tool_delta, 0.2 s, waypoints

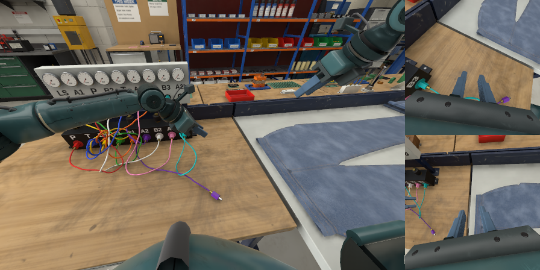R 305 154 394, -20 85 49, 92 -1 39, 32. L -3 297 387, 62 73 28, 41 1 -91, 26. Base. Camera 455, 0 63 77, 100 0 0

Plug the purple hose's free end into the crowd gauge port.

R500500500 L484556516477500525500 B500500500
